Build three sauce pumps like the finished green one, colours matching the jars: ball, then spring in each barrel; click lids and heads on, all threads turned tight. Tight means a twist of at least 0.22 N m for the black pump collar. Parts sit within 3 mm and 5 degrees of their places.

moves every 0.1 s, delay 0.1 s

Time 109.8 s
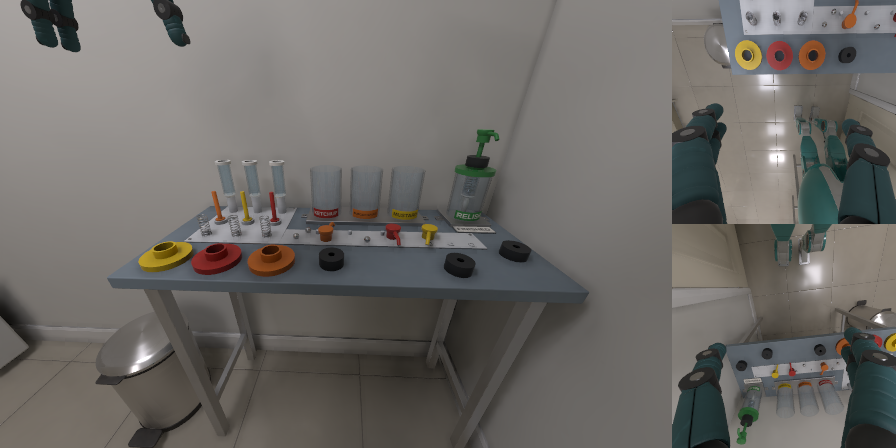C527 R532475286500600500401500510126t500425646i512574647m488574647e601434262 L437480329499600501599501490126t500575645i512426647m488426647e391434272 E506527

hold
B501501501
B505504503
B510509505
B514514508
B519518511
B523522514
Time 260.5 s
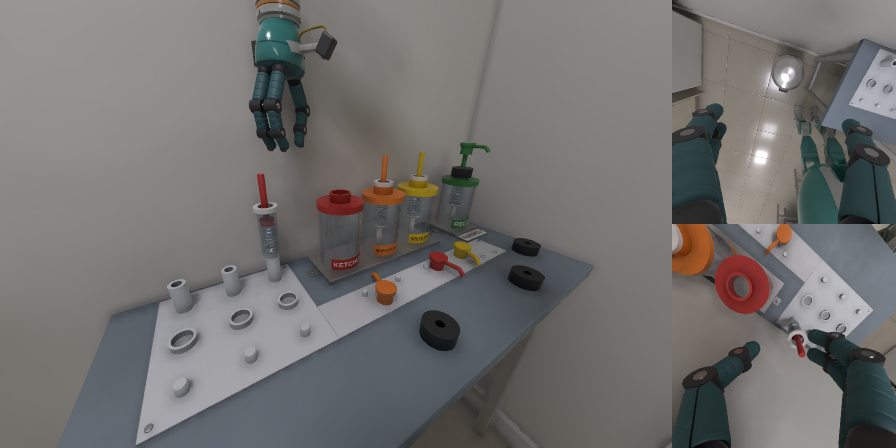C524 R477507347500600499467499406052t500464646i512534647m488534646e551445333 L380481243499600500571501571126t500575645i512426647m488426647e396435171 E455524

R479534496e477513501
R488525499
R494516499
R498509500
R500507500
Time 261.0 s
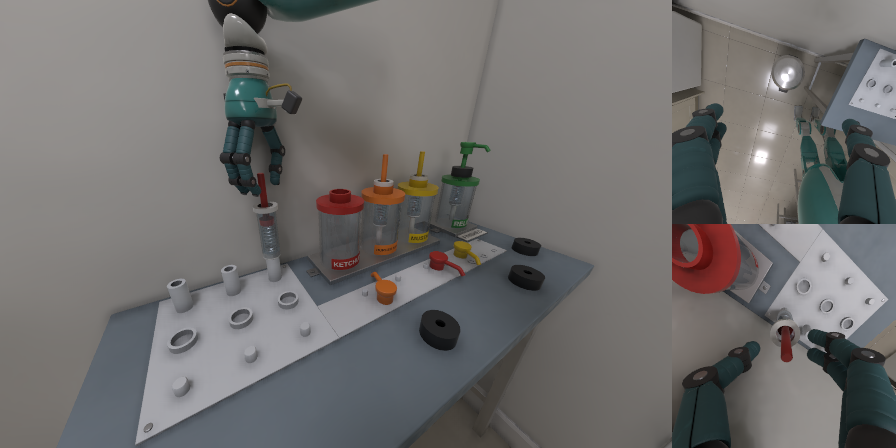C524 R467522345500600500467500406052t500464646i512534647m488534646e540451334 L380481243499600500571501571126t500575645i512426647m488426647e396435171 E455524

R500505500
R500503500
hold
hold
R501507500t500501499i500499499
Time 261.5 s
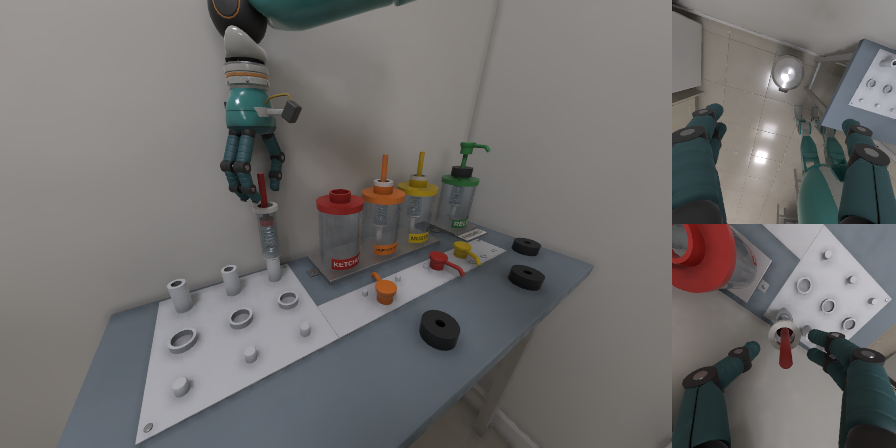C524 R467525345500600499467499406052t500464646i512534647m488534646e540453334 L380481243499600500571501571126t500575645i512426647m488426647e396435171 E455524

R501515500t500507499i500495499m500496500
R500519500t500502500i500498500m500498500
R500516500t500508499i500494499m500493499
R500510500501500500500t500503500i500497500m500497500
R500505500t500506500i500490500m500490500
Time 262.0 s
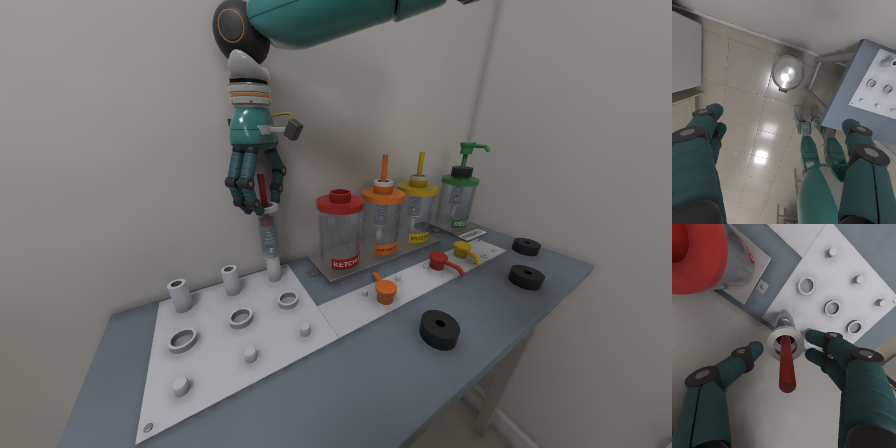C524 R467531345500600499467499406044t500469645i512531646m488531646e539456335 L380481243499600500571501571126t500575645i512426647m488426647e395435171 E455524

Ri500496501m500496501
Rt500501500i500496500m500496500
Rt500511497i500493498m500493498
Rt500526490i500481493m500481493
R500499500t500537481i500472488m500472488
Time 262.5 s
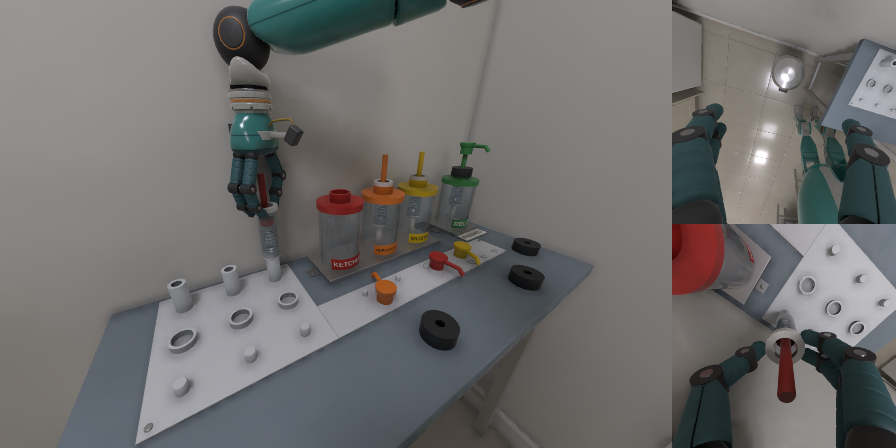C524 R467532345500600500467500406035t500473645i512525647m488525647e539456335 L380481243499600500571501571126t500575645i512426647m488426647e395435171 E455524

R500491500m500471488
R500481500t500536482i500471489m500470488
R500473500t500535482e502485497
R500470500e501484497
R500473500e501487498
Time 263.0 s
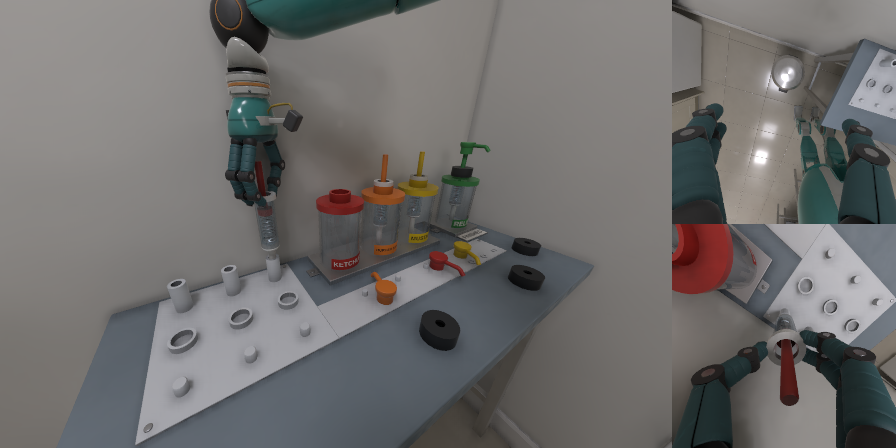C524 R467526345500600500467500406031t500476644i512524646m488525646e540453334 L380481243499600500571501571126t500575645i512426647m488426647e396435171 E455524

R502481500e502492499
R506479502e507490499
R512473503
R519465504499500500500
R524457506
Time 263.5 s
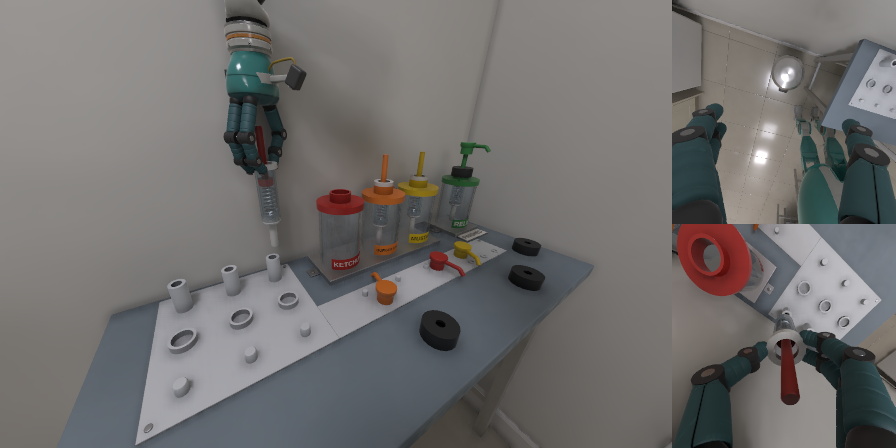C524 R470513345500600500467500406031t500476644i512524646m488525646e544447333 L380481243499600500571501571126t500575645i512426647m488426647e396435171 E455524

R530455510499500500500
R534458513
R538465517499500500500e529488495
R541472520498500500500e531491494
R539483520e528496495
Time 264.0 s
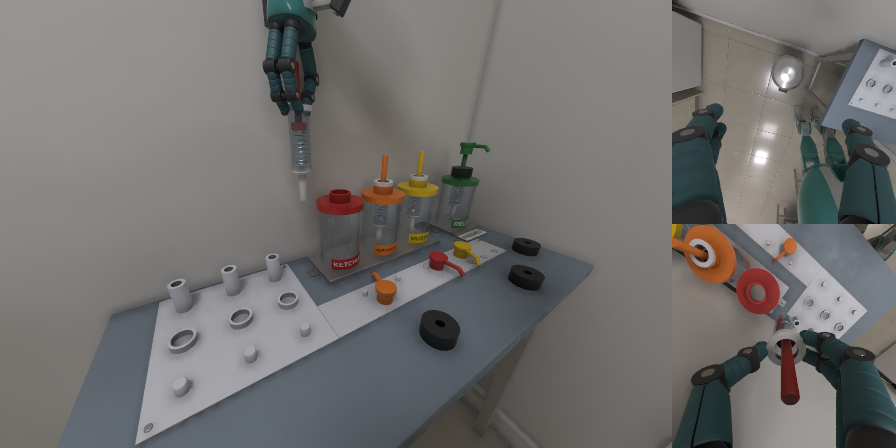C524 R486491351499600499467499406031t500476644i512524646m488525646e559440331 L380481243499600500571501571126t500575645i512426647m488426647e396435171 E455524

R533494517
R521505511
R510512506
R503520502
R501526500
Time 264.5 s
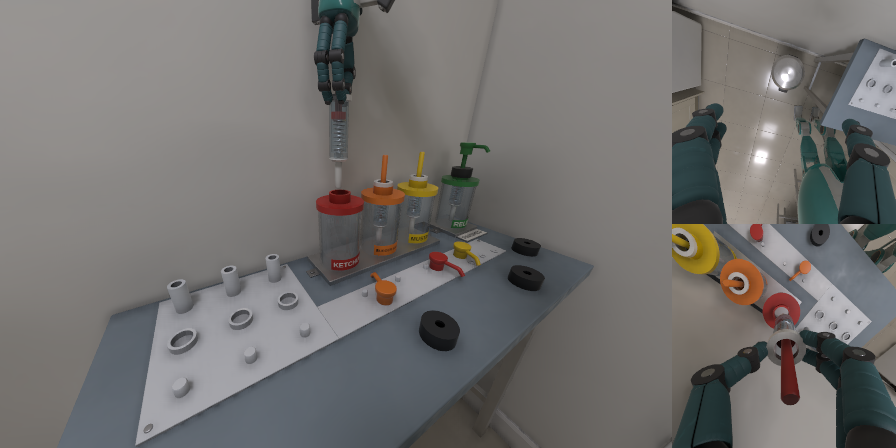C524 R501489359499600497467497406031t500476644i512524646m488525646e569440330 L380481243499600500571501571126t500575645i512426647m488426647e396435171 E455524

R500525500
R500520500
R500513500
R500508500
R500504500
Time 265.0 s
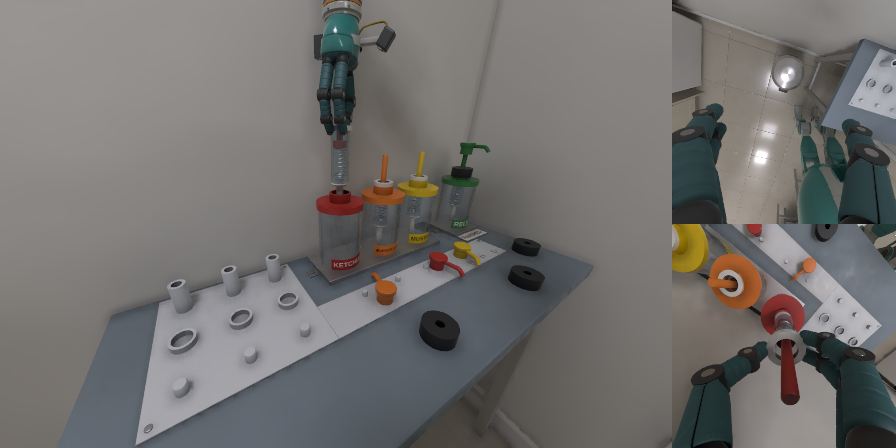C524 R501500359499600497467497406031t500476644i512524646m488525646e570444331 L380481243499600500571501571126t500575645i512426647m488426647e396435171 E455524

R500502500
hold
hold
hold
R500501500
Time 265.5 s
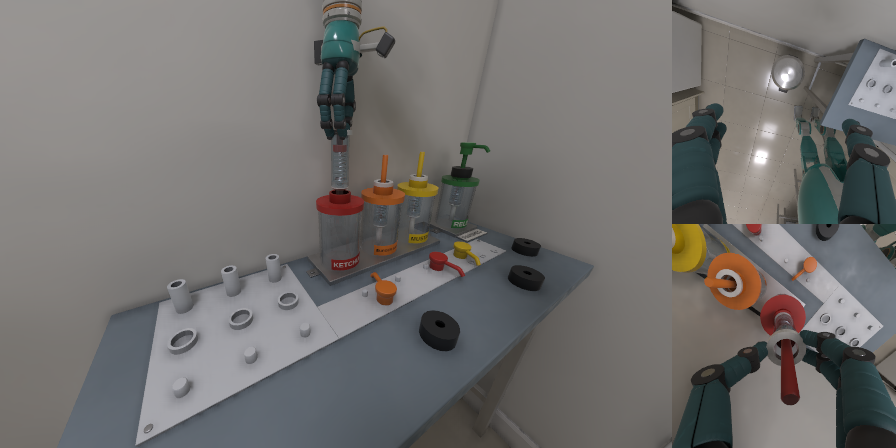C524 R501502359499600497467497406031t500476644i512524646m488525646e570444331 L380481243499600500571501571126t500575645i512426647m488426647e396435171 E455524

R500503500
R500505501
R500506501
R500506500
R501505500
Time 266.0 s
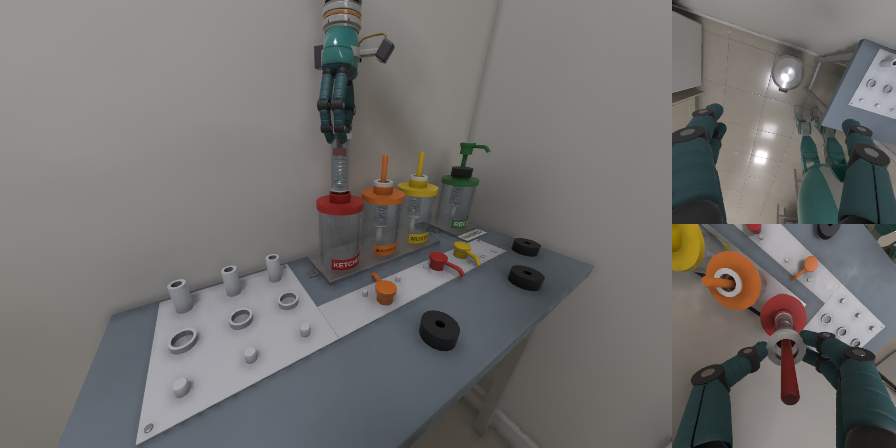C524 R501504359499600498467497406031t500476644i512524646m488525646e570445331 L380481243499600500571501571126t500575645i512426647m488426647e396435171 E455524

R501505500
R500506500
R500506500
R500505500
R500505500e499499500
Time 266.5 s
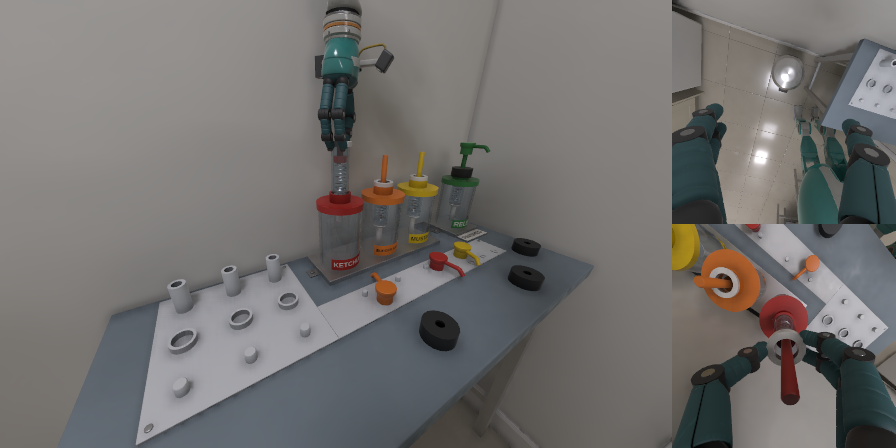C524 R501507359499600497467497406031t500476644i512524646m488525646e571446332 L380481243499600500571501571126t500575645i512426647m488426647e396435171 E455524

R500506500e499499500
R500505500e500500500
R500505500e501501500
R500505500
R500505499
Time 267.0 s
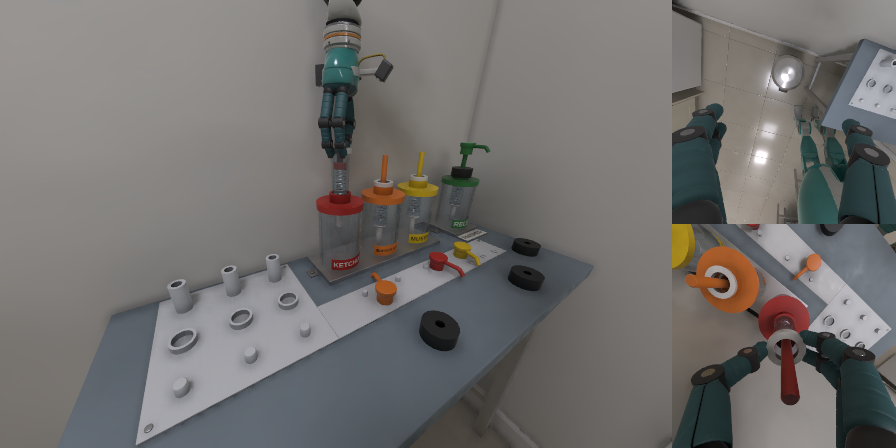C524 R501510359499600497467497406031t500476644i512524646m488525646e571446332 L380481243499600500571501571126t500575645i512426647m488426647e396435171 E455524

R500503499
R500501500
hold
hold
R500507500
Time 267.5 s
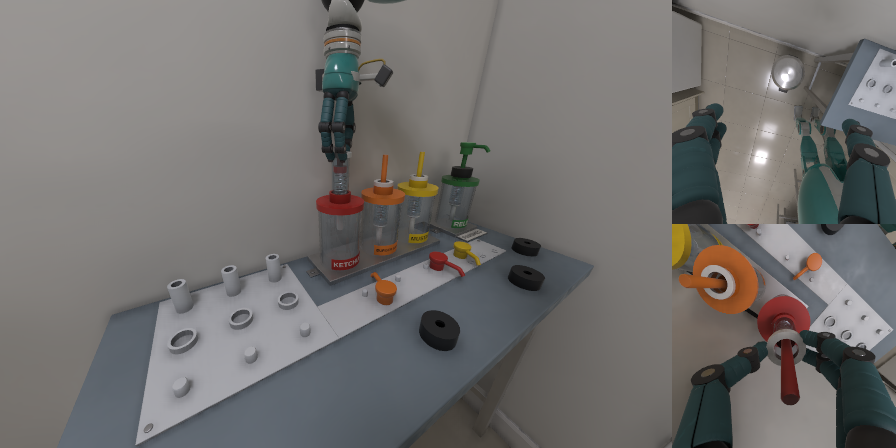C524 R501511359499600497467497406031t500476644i512524646m488525646e571446332 L380481243499600500571501571126t500575645i512426647m488426647e396435171 E455524

R500516500t500534483i500471488m500469487
R500524500
R499526500
R500526499
R500523500
